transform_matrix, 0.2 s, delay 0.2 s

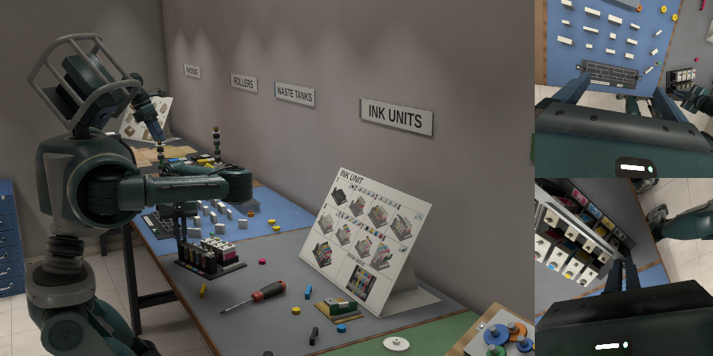R 278 23 75, 1 -1 -100, -96 29 -1, 8. L 316 387 319, 33 -16 -93, -2 -99 16, 110. Base. Camera -112 -1585 703, 38 89 -27, 92 -40 -4
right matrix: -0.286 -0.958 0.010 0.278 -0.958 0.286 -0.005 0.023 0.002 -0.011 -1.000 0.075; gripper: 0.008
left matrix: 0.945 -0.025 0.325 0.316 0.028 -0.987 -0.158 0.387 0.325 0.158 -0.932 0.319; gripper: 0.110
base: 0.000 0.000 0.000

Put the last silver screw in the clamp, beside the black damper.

right matrix: -0.287 -0.958 0.011 0.278 -0.958 0.286 -0.005 0.023 0.002 -0.012 -1.000 0.075; gripper: 0.023
